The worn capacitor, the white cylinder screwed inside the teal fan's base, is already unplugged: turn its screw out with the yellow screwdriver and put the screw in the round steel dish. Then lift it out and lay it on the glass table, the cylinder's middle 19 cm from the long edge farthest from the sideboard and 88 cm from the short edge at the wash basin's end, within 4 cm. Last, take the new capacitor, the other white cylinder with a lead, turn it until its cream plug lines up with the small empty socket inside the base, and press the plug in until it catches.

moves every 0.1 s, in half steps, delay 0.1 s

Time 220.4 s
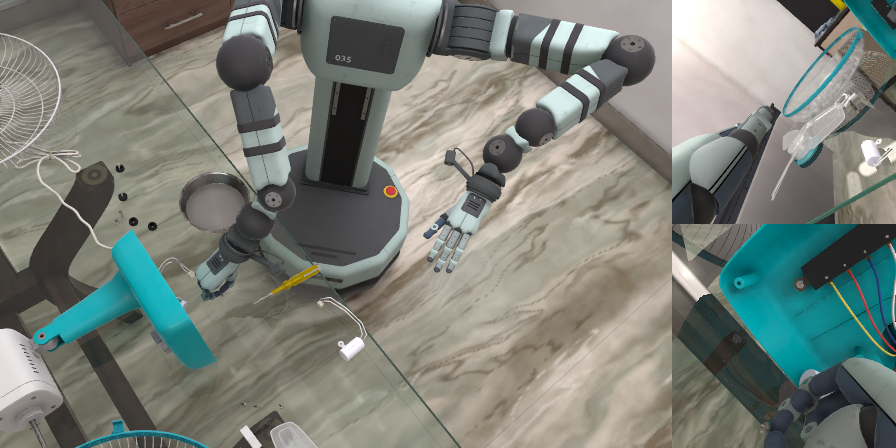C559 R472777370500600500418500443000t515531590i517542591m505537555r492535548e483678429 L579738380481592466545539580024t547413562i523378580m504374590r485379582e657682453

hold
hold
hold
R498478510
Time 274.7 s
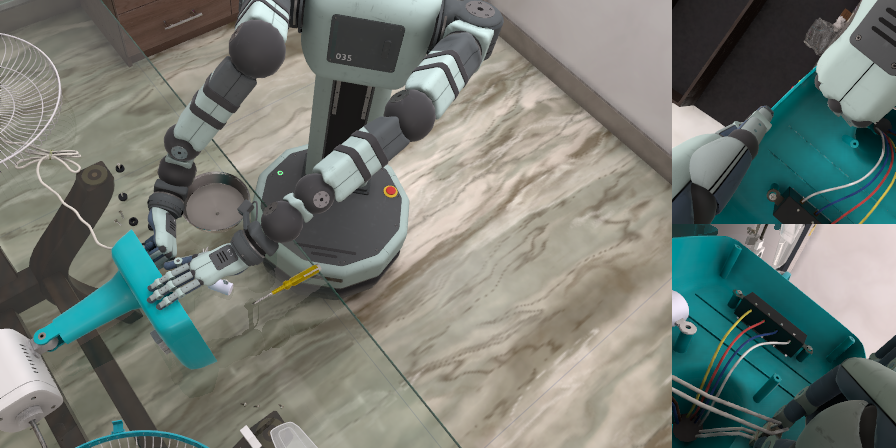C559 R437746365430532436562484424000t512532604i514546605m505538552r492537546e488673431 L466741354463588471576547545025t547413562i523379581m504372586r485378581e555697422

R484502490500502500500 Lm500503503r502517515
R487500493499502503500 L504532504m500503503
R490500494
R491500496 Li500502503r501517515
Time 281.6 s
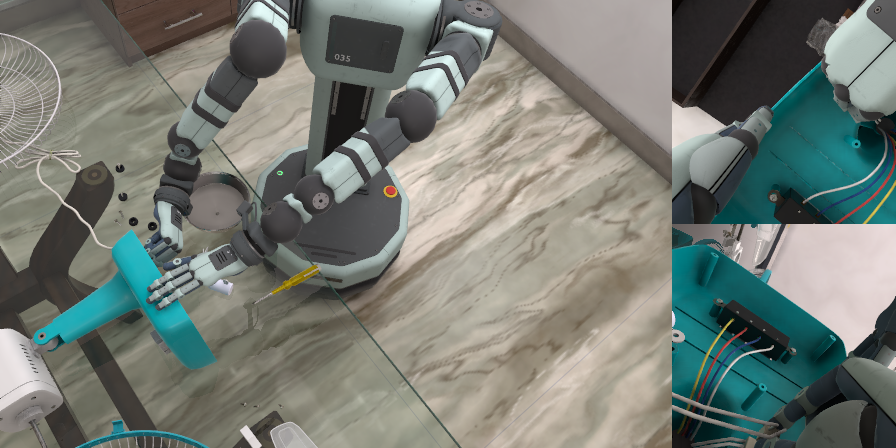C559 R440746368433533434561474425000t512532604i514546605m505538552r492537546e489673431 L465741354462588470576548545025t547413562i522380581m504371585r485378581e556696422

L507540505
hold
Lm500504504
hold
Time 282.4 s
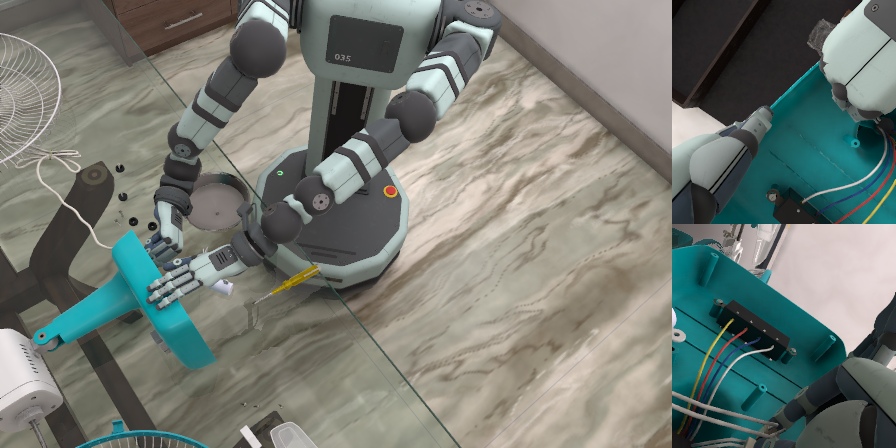C559 R440746368433533434561474425000t512532604i514546605m505538552r492537546e489673431 L465742354462587470575548544026t547413562i522378579m504371585r485378581e556697422

R496500496 Li499505505m500502503r501517515
hold
R498500496 Li500505505
Lm500503503r501517516
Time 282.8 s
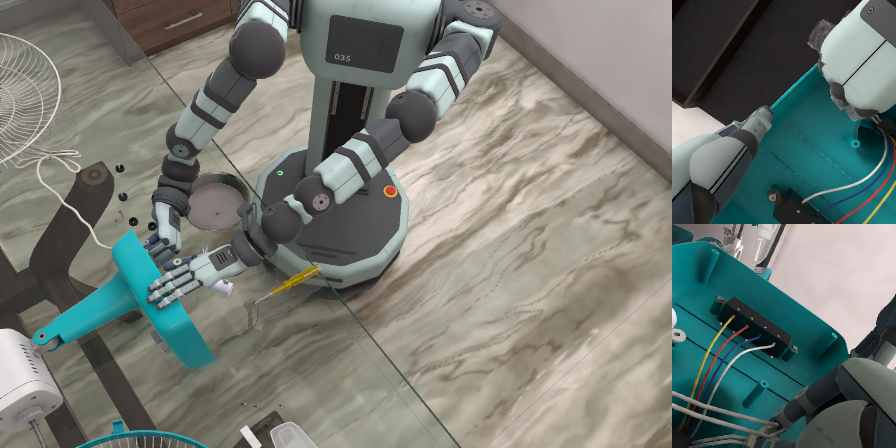C559 R439745367433533434561474425000t512532604i514546605m505538552r492537546e489673431 L465742354461587470575549544026t547413562i522379581m504370584r485378581e556697421

Lm500503503
Lm500503504r501518516
Li500504505m500503503
hold
Lm500503503
Lm500503503
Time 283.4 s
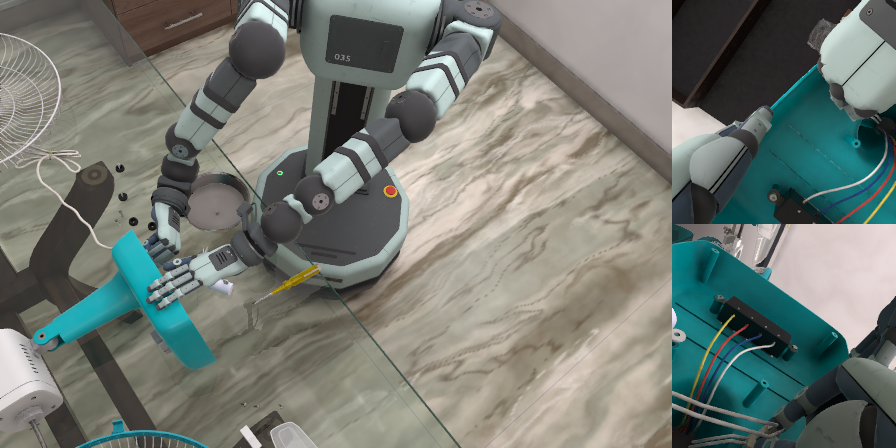C559 R439745367433533434561474425000t512532604i514546605m505538552r492537546e489673431 L465742353462587470575549544025t547413562i523379581m504372586r485378581e556697421

R501502497 Lr501518516
hold
R499502498 Lm500503503
Lm500502503r501519516
R501500497
Li499505505
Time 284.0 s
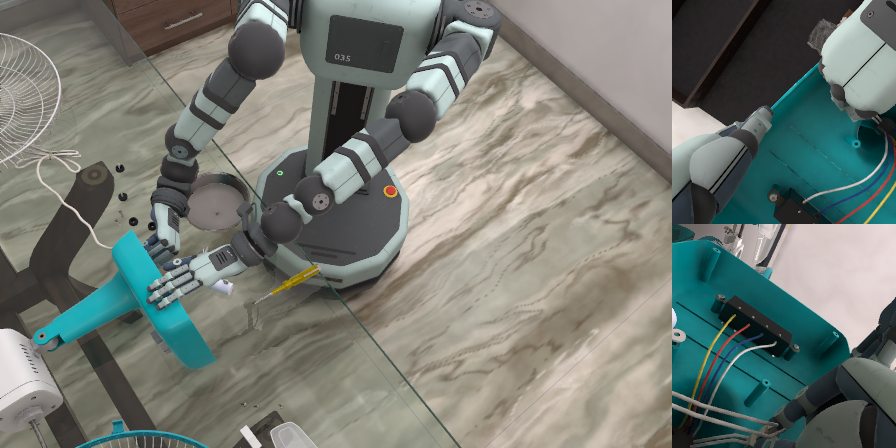C559 R439746367433533434561474425000t512532604i514546605m505538552r492537546e489674431 L465742353462587470575549544025t547413562i523379581m504371586r485378581e556697421

Lm500503503
Lm500503503
R499498498
Lr500519516
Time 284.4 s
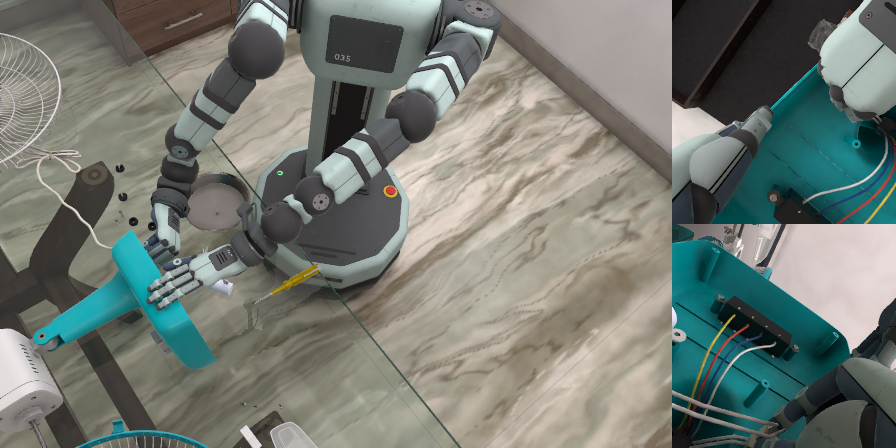C559 R439746367433533434561474425000t512532604i514546605m505538552r492537546e489674431 L465742353461587470575549544025t547413562i522380581m504372586r485378581e556697421

R498500496
Lm500502502
R498502496
hold
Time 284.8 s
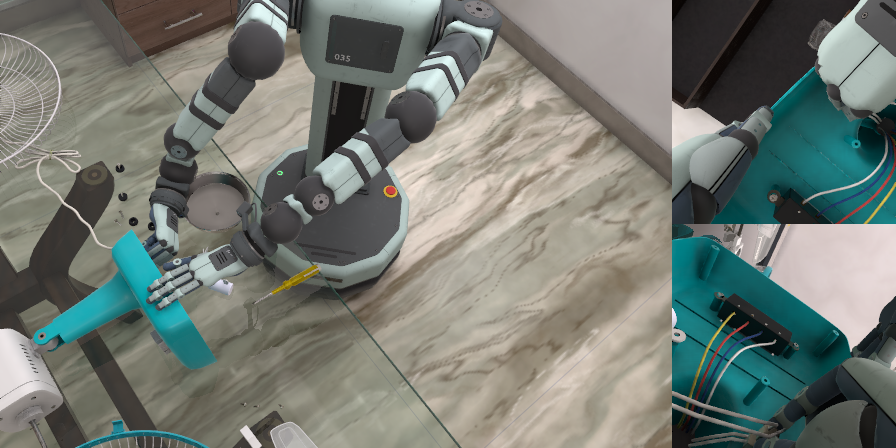C559 R438745366433533434561474425000t512532604i514546605m505538552r492537546e488674431 L465742353461587470575549544025t547413562i522380581m504372586r485378581e556697421

R499502498
R499502498 Lm500502503
R498502496 Li500504504r501519517
R498500496 Lm500502502
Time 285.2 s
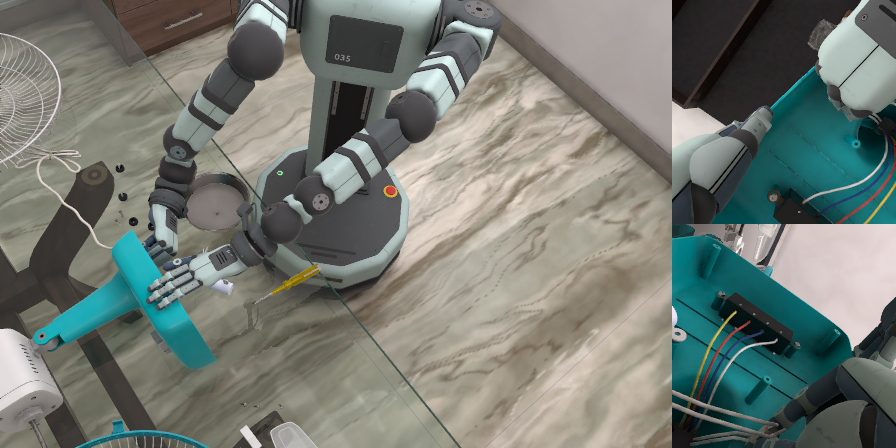C559 R438746366433533434561474425000t512532604i514546605m505538552r492537546e488674431 L465742353461587470575549544025t547413562i522380581m504371586r485378581e556697421

R498500496
R502500499 Li500504505
Lr501519517
Li499504504m500502502
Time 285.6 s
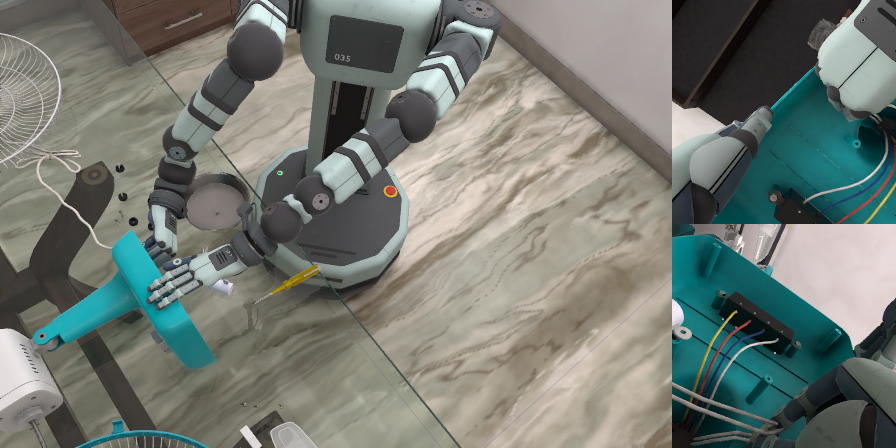C559 R438746366433533434561474425000t513532604i514546605m505538552r492537546e488674431 L465741353462587469575549544024t547413562i523380581m504372586r485378581e556697422

Lr501519516
Lm500502502r501518516
Lr501519516
Li500504505
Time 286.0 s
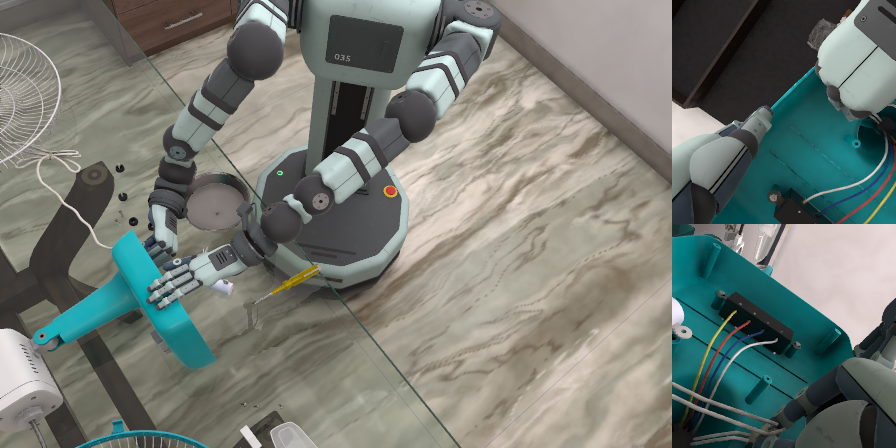C559 R438746366433533434561474425000t513532604i514546605m505538552r492537546e488674431 L465742353462587470575548544024t547413562i522380581m504372586r485378581e556697422

R499500498 Lr501520517
R498500496 Li500504505
R498502496 Li499504504
hold
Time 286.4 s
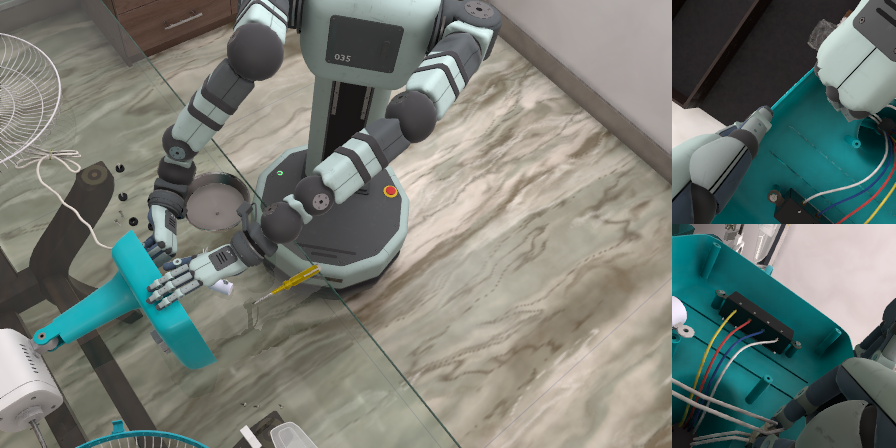C559 R438746366433533434561474425000t513532604i514546605m505538552r492537546e488674431 L465742353462587470575549544025t547413562i523379581m504372586r485378582e556697421

R499500498 Lm500501502
R499500498
Lm500501502
Lm500501502
Lm500501502
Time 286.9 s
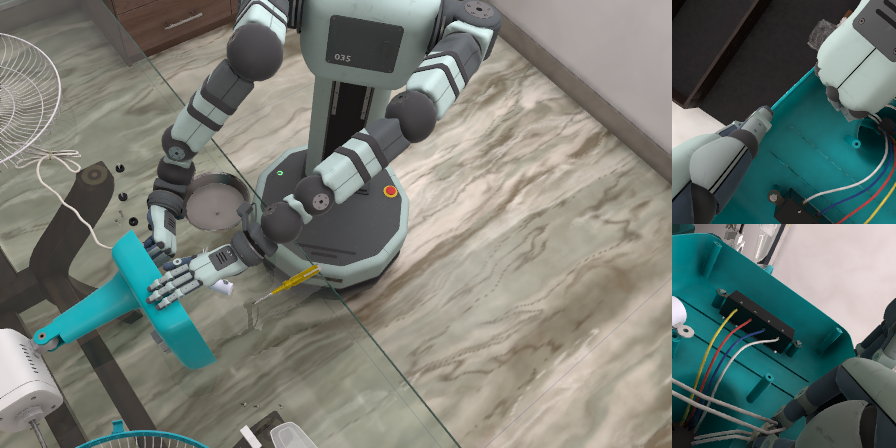C559 R437746366433533434561474425000t513532604i514546605m505538552r492537546e488674431 L465741353462587470575549544026t547413562i522380582m504369583r485378582e556697422

Li500503504m500503503
hold
Lm500503503
Li500503504
R500500500501500502500t503524488 Li499504505m500501502
R500500500504500503500
R500502500504498503500 Li499506507
R500500500504498503500 Li499507507m500503504
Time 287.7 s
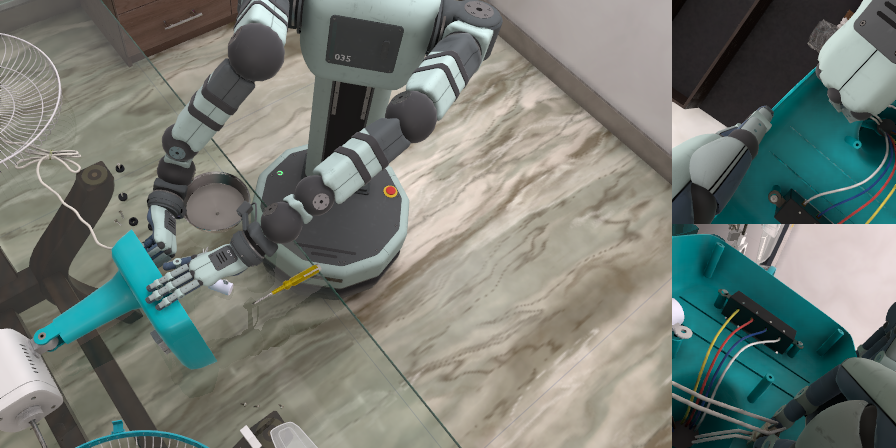C559 R437746366432533434561475425000t513532604i514546606m505538552r492537546e488674431 L465741353461587470575549544026t547413562i523378580m504370585r485379582e556696421

R500500500504500504500 Lm500504505r501519515
R500500500506500504500
Li499503503m500505505
Li500502502
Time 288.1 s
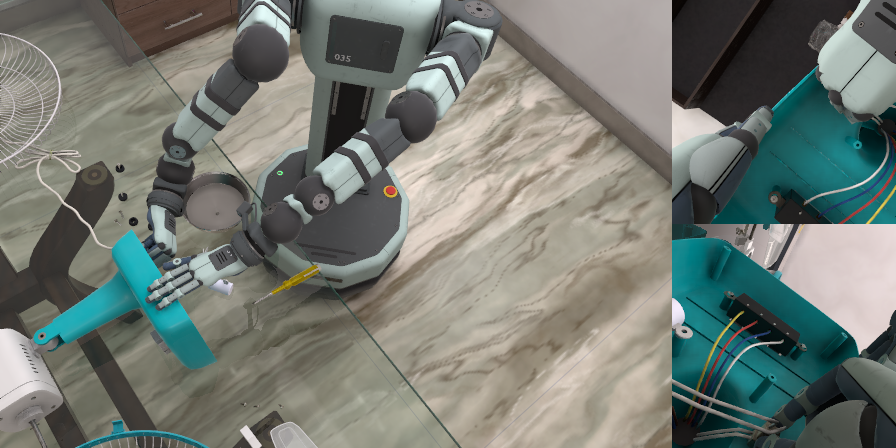C559 R437746366432533435563480425000t512533604i514547606m505538552r492537546e490675431 L465741353461587470575549544025t547413562i522381583m504370584r485379583e556697421

Lm500504504r501518515
Lm500502502
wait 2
Li499503504
R502498499
R503498496 Li499504504
R503498496 Lm500501502
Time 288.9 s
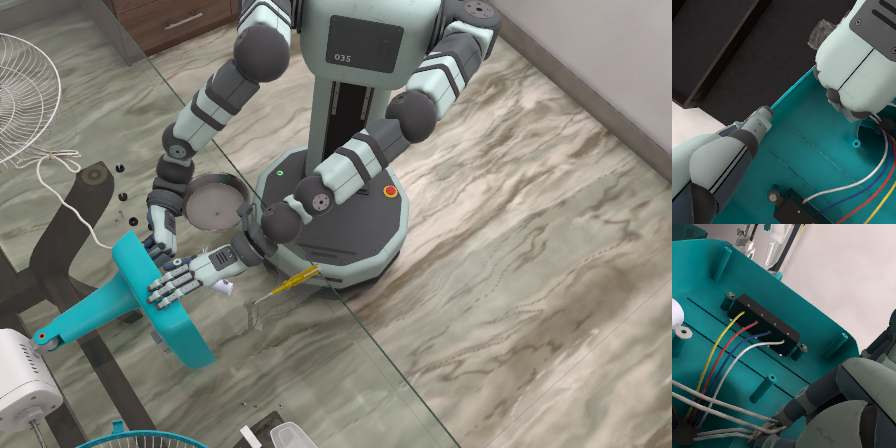C559 R437746366432534435562480425000t513533604i514547606m505538552r492537546e491674431 L465742353461587470575549544025t547413562i523379580m504372586r485378581e556697421

R503498496
R503498496 Lr501520517
R503498496 Li499504504m500502503
R503498496
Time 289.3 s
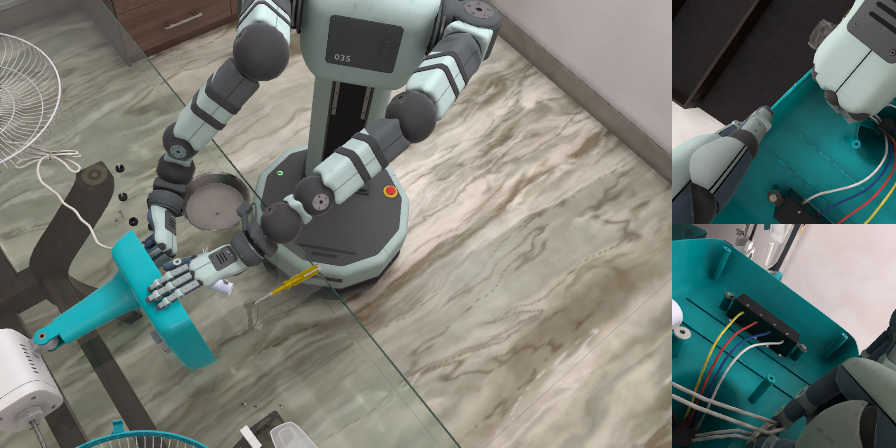C559 R438745366432534435562480424000t513532604i514546605m505538552r492537546e490674431 L465742353461587470575549544026t547413562i522380581m504369583r485378581e556697421

hold
Li500503504m500504504
Lm500504505
Lm500505505
Lm500505506r501519516
Lm500506506
Rt504529486i506472484r500500501 Lm500506505r501518515
R501500497t506538476i509464474 Li499502502m500506505
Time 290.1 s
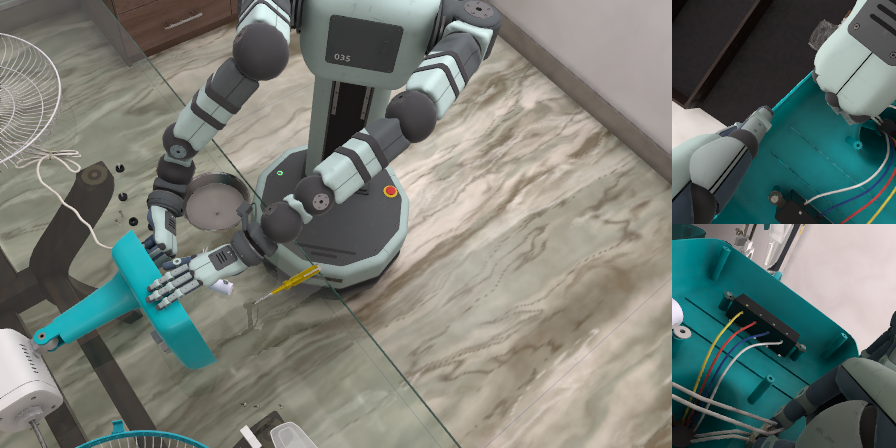C559 R438745365432534435562480425000t513531604i514546605m505538552r492537546e490674431 L465741353461587469575549544025t547413562i522380582m504370584r485379583e557696421

R499500498t506539474i509463472 Lm500506505
R497502499 Lm500505504r501517514
R496502497t507539474 Lm500506504
Li500501501m500504503r501516514
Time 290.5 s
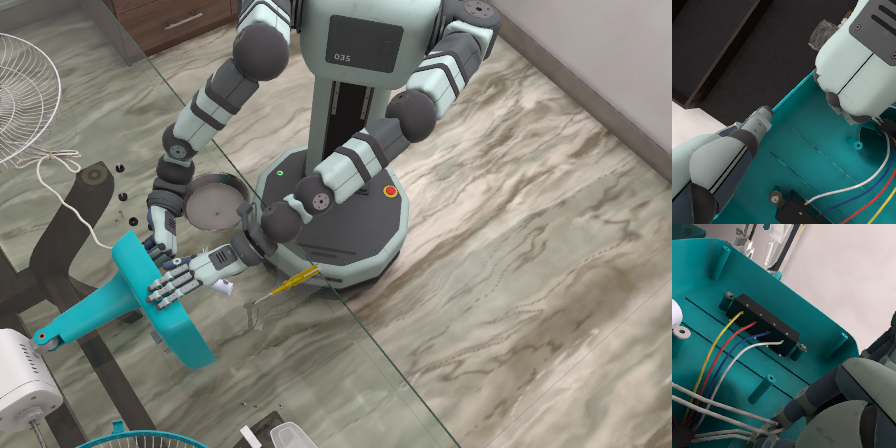C559 R438745365432534435563480425000t512532604i514545605m505538552r492537547e490674431 L465741353461587470575549544025t547413562i522381583m504370584r485379583e556696421

Lm500504502
Lm500504502
Lm500503501
Lm500502501
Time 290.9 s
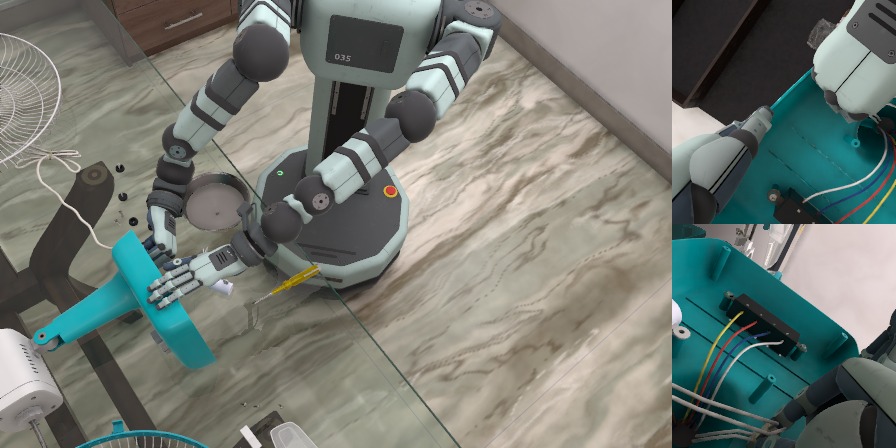C559 R437746365432534435563480425000t512532604i514545605m505538552r492537547e490674431 L465742353462587470575548544024t547413562i522379581m504373586r485377581e556697422

Lm500502502r501519516
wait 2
R496502496t509543467i511459463 Li500503504m500502503r501519517
R492502493t509544465i511458461 Li500504504
R486502489 Li500504505m500502504r501520517
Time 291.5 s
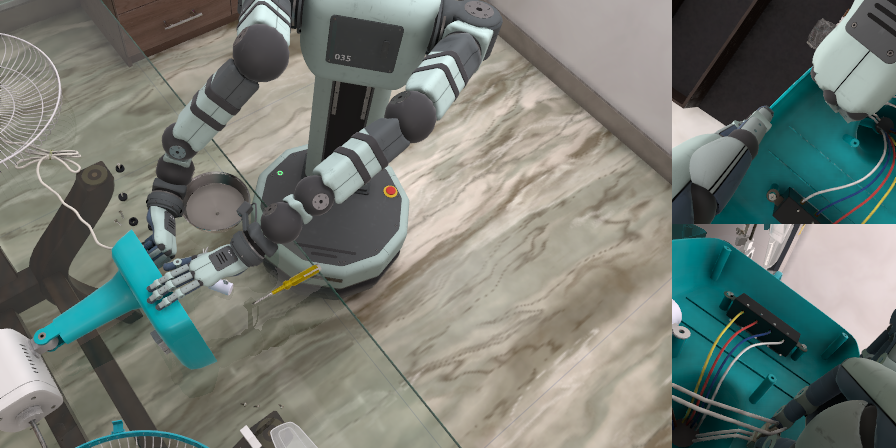C559 R437746365432534435563480425000t512533603i514546605m505538552r492537547e490675431 L465742354462587470575548544025t547413562i522378580m504372585r485377580e556697422

R484502486t509543466i512457460 L507542505
R483502484 Li500504505m500503505
R479504481 Li500504505r501520517
Li500505505m500503504
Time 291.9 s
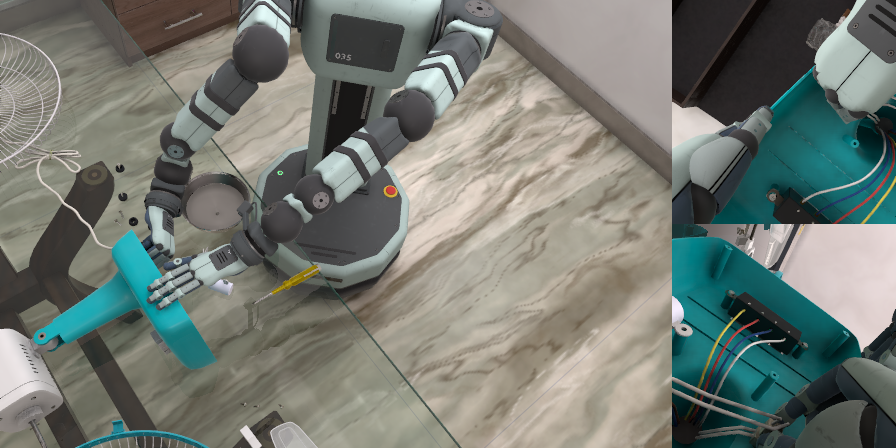C559 R437746365432534435563480425000t513535602i514548605m505538552r492537547e490676430 L466742354462588470576548545026t547413562i522378580m503371585r485378581e555698422

R479502479 Lm500503503
Li500505505r502521517
R478504478 Lr502521518
Lm501503504
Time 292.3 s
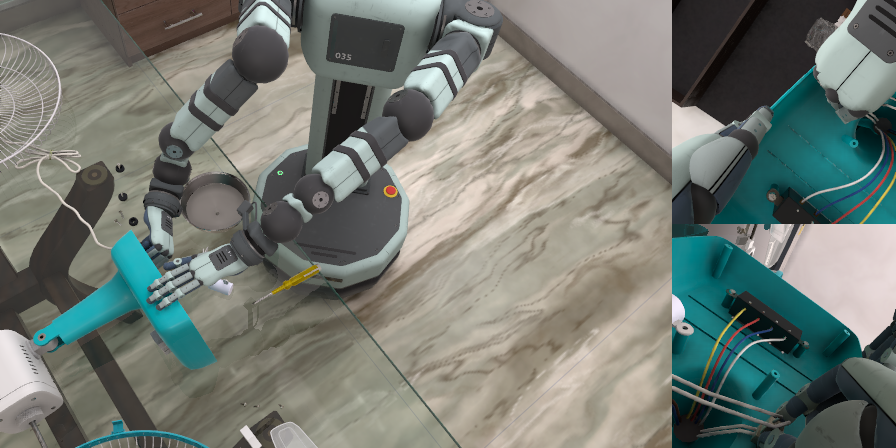C559 R436746365433534435563480425000t513536602i514549605m505538552r492537547e490676430 L466742354463588471576547545025t547413562i522379581m503371585r484378581e555698422

R478504478 L507546505
hold
R478504478 Lr503522518
Li501505506m501503504
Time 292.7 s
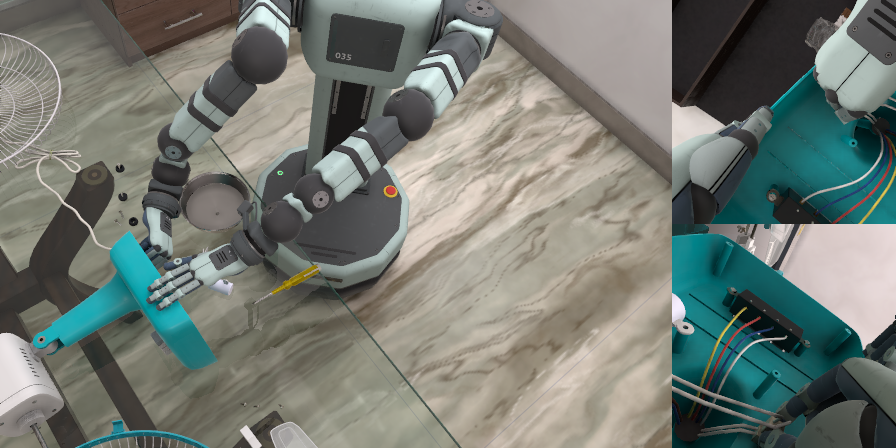C559 R436746365433534434563479425000t513536602i514549605m505538552r492537547e489676430 L466741354463588470576547545026t547413562i522379581m503370584r484377581e555698422

Lr503522519
Lm501503504r503522518
Lm501504505r504522518
L504548504i500505505m501505505
Lm501505506r504522518
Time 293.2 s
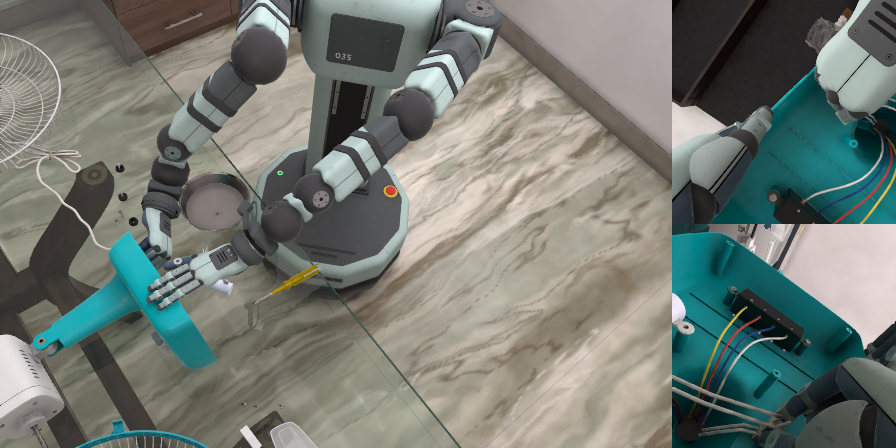C559 R436746364433534434563479425000t513537602i514550605m505538552r492537547e489677430 L466741354463588470576547545026t547413562i523379581m504369583r485378582e555697422

Lm501504504
Lm500504504
R494504492500500500500t507535475i510456468r500500499 Lm500504504
R489502487500502500500t506531479i509459473 Lm500504504
R486502485t505529483i508462477
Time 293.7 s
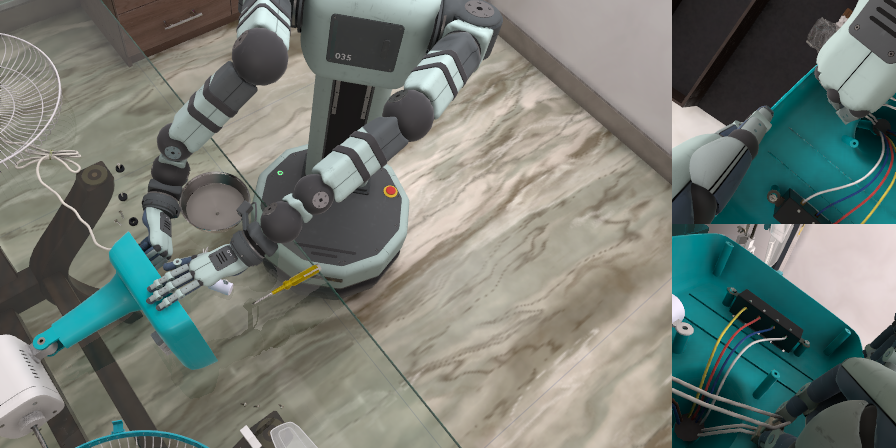C559 R436746365433534434563479425000t512537602i514550605m505538552r492537547e490677430 L466741353462588470576548545025t547413562i523380581m504372586r485378582e555698422

R488502486499502503500t505527485i507464479 Lm500503503
R490502489t504526485i507466480
R491502491t504527486i506468482 Lr504523518
R492502493t504527486i506470483
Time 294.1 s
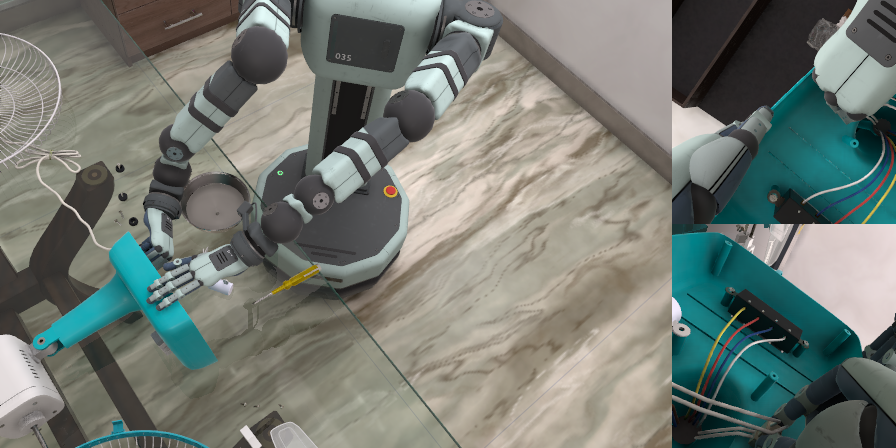C559 R436746364432533434563479425000t512534603i514547605m505538552r492537546e489676430 L466741353462587470575548545024t547413562i523380581m504372586r485378582e555697422

R494502496t504527486 L508546507m499503503
R494502496i506472484
Rt504526487 Li499504505
R494502496 Lm499503504
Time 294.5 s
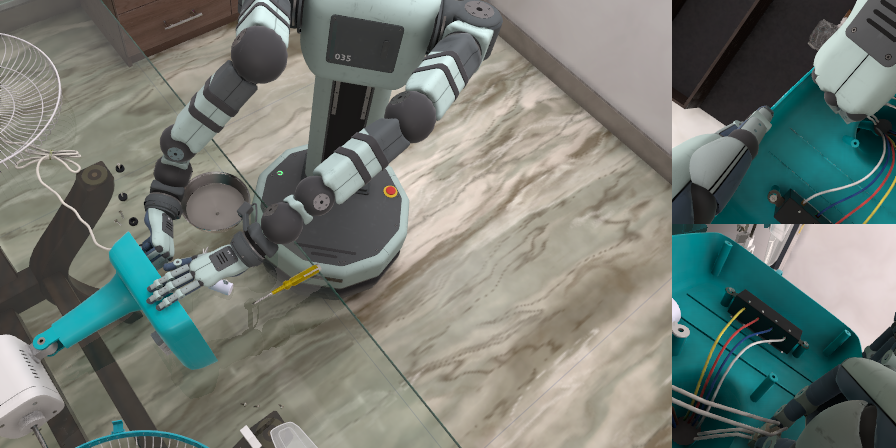C559 R437746364432533434563479425000t512533604i514546605m505538552r492537546e489675430 L466741353461587469575549544025t547413562i523379581m504372586r486378582e556697422

Ri506472485 Li498504505r503522517
Li498504504m498503503
Li498503504m498502503
hold
R494502496 Li498504505m499503503
R495502498 L508546507i498506507m499503503
R496502497 Li498507507
R497502499 Lm500503503
hold
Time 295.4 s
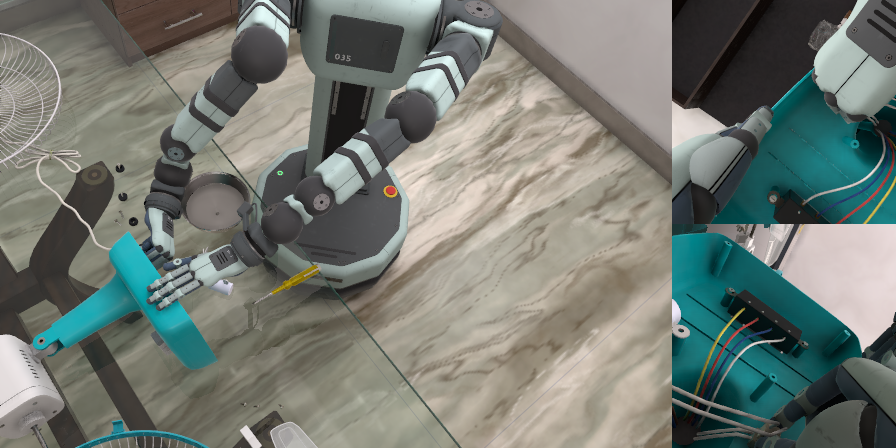C559 R437746364432533434563479425000t512532604i514546606m505538552r492537546e490675430 L465741353461587470575549544025t547413562i522378580m503371586r485379582e556697422

R500502500 Li499505505
Lm500502502
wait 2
Lm500502503r503522518
Lm500503503
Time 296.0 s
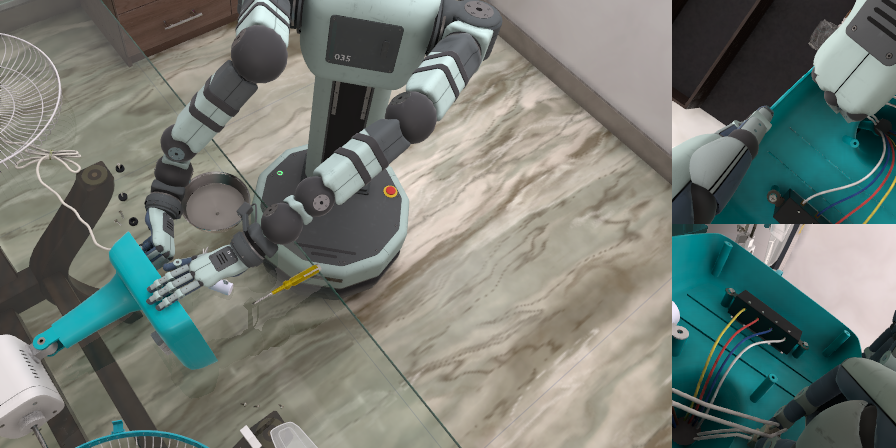C559 R437746365432533434563480425000t512532604i514546606m505538552r492537546e490675430 L465742353461587469575549544025t547413562i523380581m503372586r485378581e556697421

Lm500502503
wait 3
Lr502522518
hold
R497502499 Lm500504504
hold
hold
Li498505505
R500502500
hold
R503500501 Li498505506m500502502
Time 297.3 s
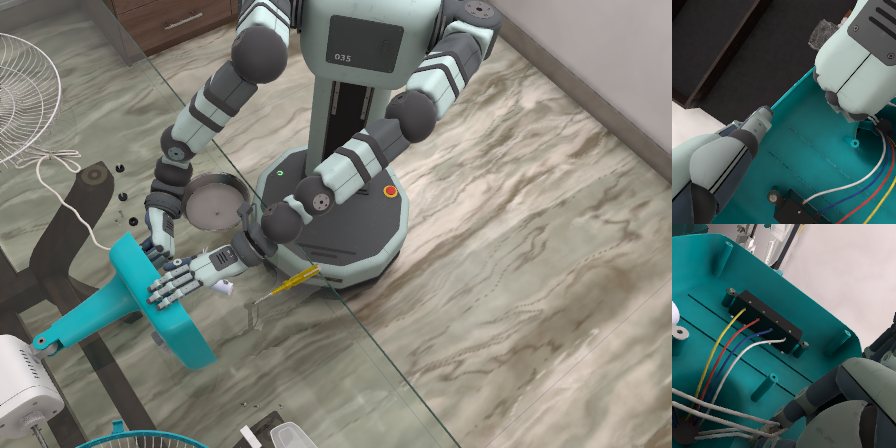C559 R437746365432533434563480425000t512533604i513547606m505538552r492537546e490675430 L465742353461587469575549544024t547413562i522380581m504372586r485378582e556697422

hold
hold
Li499505505
R503502501
hold
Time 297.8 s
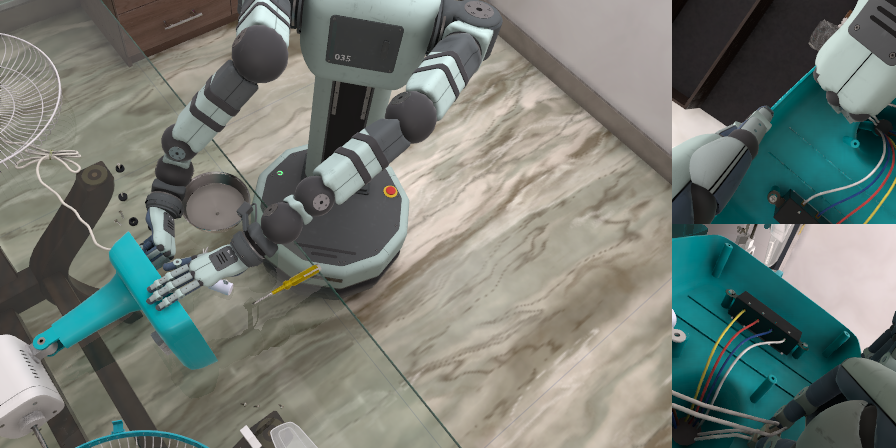C559 R437746365432533435563480425000t511533604i513547606m505538552r492537546e490675430 L465742353461587469575549544025t547413562i522379581m504372586r485378582e556697421

R500500500
hold
hold
hold
hold
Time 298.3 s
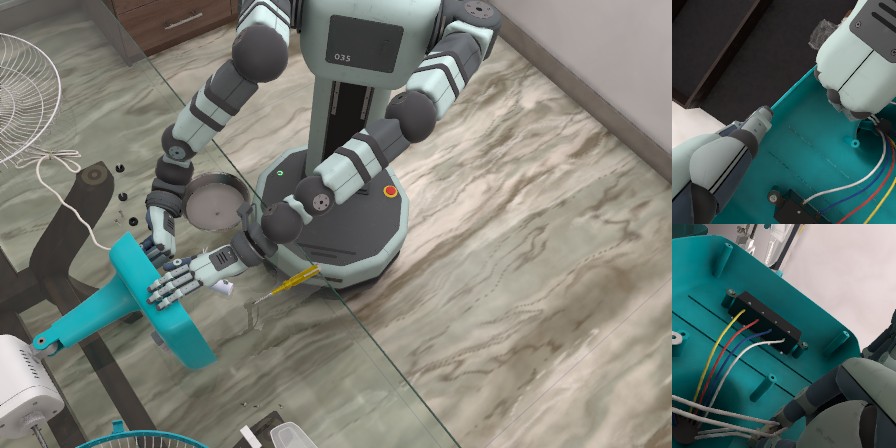C559 R437746365432533435563480425000t511533604i513547606m505538552r492537546e490675431 L465742353461587469575549544024t547413562i522380581m504372586r485378582e556697421

hold
R503502496
hold
Li499504505
R502500499
hold
R504500500 L509542509
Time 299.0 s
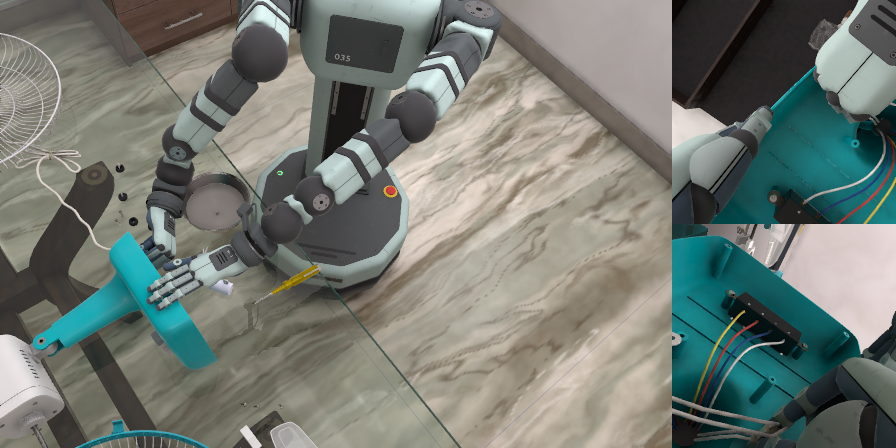C559 R437746365432533435563480425000t511533603i513547606m505538552r492537546e490675431 L465742353461587469575549544025t547413562i522379581m504372586r485378582e556697421

R516500510 L519528515515500490500i499504505
R530496521t507526487i506473485 L529512523516500488500
R542488530498498496500 L543496528514498488500
R549476536495498494500e518474513 L555484530513496491500m500501502
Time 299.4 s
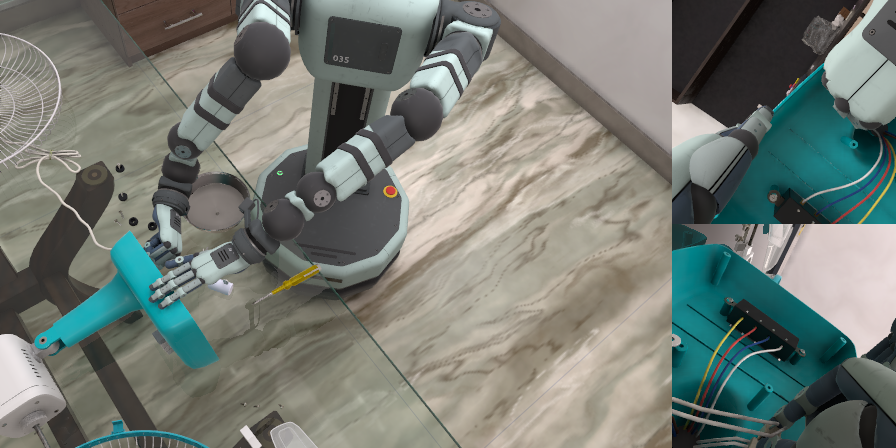C559 R441746368432534435562479425000t511533604i513547606m505538552r492537546e492673431 L467740355465590473577544546024t547413562i522379582m504372586r485379583e559692421

R555470538493498490500e511468517 L570480528511492495500i499504504
R555468533493500486500e504460521 L580484525507490496500m500499499r500519514
R553476525496504482500e457442530 L581486520505488497500i501499498r499505503
R549482518497510481500e384428546 L579480515502488499500i501497496m500499498r498485488
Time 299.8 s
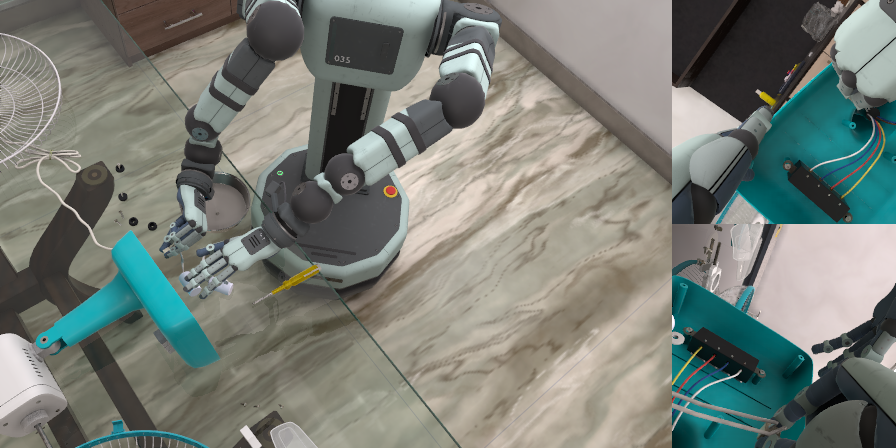C559 R453740374436536433561471426000t512533604i513546606m505538552r492537546e496666435 L482736360468592476575540552022t547413562i521384587m504373587r487398598e572679418

R548486512497510481500e334450553 L572484514501490497500i501496495r498482485
R546486504499508485500e323496548 L562486512501492497500m500499499
R543492501500508487500e329542538 L555490511500492500500r499494494
R545496500500508487500 L554492509500492500500
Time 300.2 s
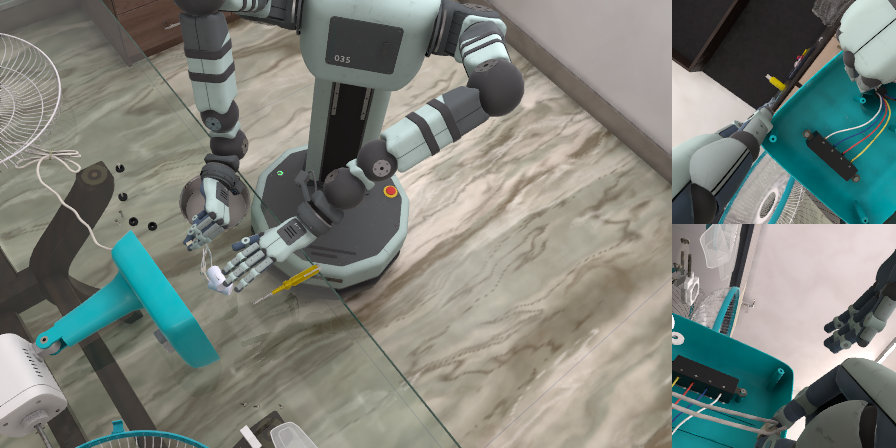C559 R463738376436543436552463423000t512533604i513546606m505538552r492537546e465656446 L496733363471592474572539558025t547413562i522380582m504371586r485380584e586671419

R544496498498508487500 L554490509500492500500
R542494495499508489500 L554490509500492500500
R542496495499508489500 L553492512499492498500
R544498494499508489500 L552492510499492498500
